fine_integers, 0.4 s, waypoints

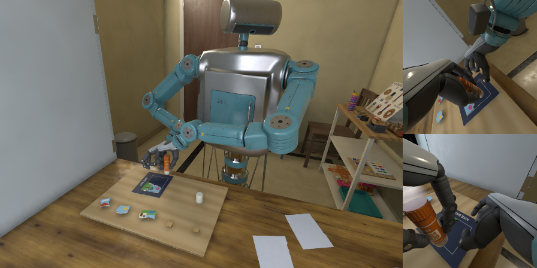R 383 -216 803, 55 34 -76, 55 -84 2, 24, tips 16 20 107, 16 74 108, 6 43 74. L 377 -151 849, -3 -10 -99, -19 98 -9, 16, tips 15 -30 124, 23 -60 126, 6 -61 125. Base. Camera 925 339 1299, -79 -48 -39, -53 85 3
38312,-21625,80272,-26705,-8021,-9892,2353,1615,2010,10662,1636,7376,10780,631,4349,7393,37705,-15117,84877,2915,-30879,1527,1588,1546,-2992,12385,2346,-6047,12564,619,-6112,12478,0,0,0

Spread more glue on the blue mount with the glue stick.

37160,-21916,78636,-27005,-5133,-11782,2333,1606,1992,10660,1600,7375,10770,630,4381,7446,37759,-17020,82778,567,-31631,460,73,1712,-5292,11586,2136,-4842,12153,595,-5068,11998,0,-15,0
